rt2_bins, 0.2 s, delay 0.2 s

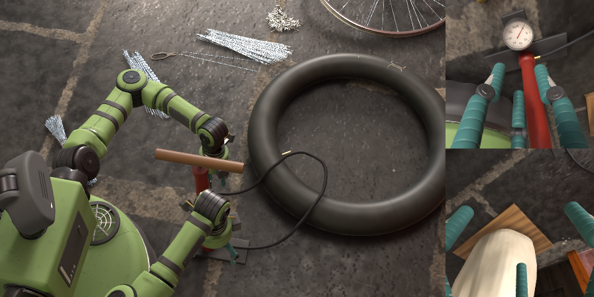R 465 74 442, 0 0 -100, 0 100 0, 102. L 392 362 222, 1 -15 -99, 98 18 -2, 38. Camera 653 -548 2007, -13 50 -86, 98 20 -2

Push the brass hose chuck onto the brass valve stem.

0 128 128 128 128 128 128 0 126 130 119 126 124 126 160
